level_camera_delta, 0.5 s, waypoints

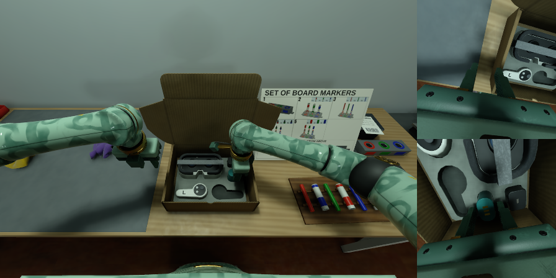R 100 555 304, 0 100 0, -1 0 100, 43. L -190 459 280, 0 99 13, 100 0 1, 35. Base. Head 0 50. Camera 624, 0 77 64, 100 0 0

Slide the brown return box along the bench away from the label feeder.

R532413486499501500500 L542521513500500500500 B500500500
